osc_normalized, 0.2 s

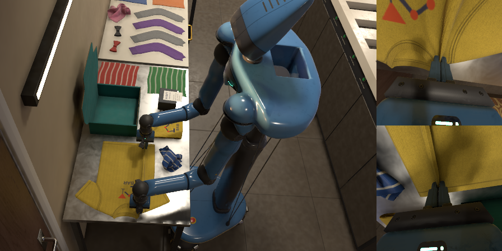R 429 -57 15, 0 0 -100, 100 0 0, 7. L 432 326 14, 0 0 -100, -100 0 0, 5. Base. Camera 417 1044 1653, -11 -61 -79, -99 1 13

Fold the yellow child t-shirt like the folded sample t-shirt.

[-0.002, 0.000, 0.001, 0.001, 0.008, 0.000, 0.85, 0.000, 0.000, 0.000, 0.000, 0.000, 0.000, 0.87, 0.000, 0.000, 0.000]
